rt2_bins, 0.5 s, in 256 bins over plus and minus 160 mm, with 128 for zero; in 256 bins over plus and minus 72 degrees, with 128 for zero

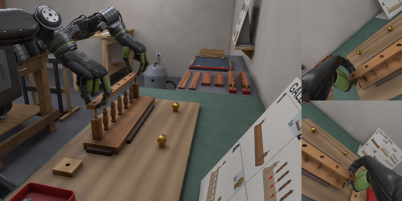R 528 -161 1010, 0 0 -100, 99 -11 0, 20, tips 15 29 124, 24 64 125, 6 65 125, -10 43 56, -22 42 51. L 566 176 1011, 1 0 -100, -99 11 -1, 21, tips 15 -28 124, 23 -63 125, 7 -64 125, -10 -42 56, -22 -42 51. Base. Camera 763 -737 1243, -14 92 -36, 99 15 0

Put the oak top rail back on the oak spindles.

0 129 127 118 128 128 128 240 128 128 128 128 128 128 128 128 128 128 128 128 128 128 128 129 127 120 128 128 128 239 128 128 128 128 128 128 128 128 128 128 128 128 128 128 128 128 128 128
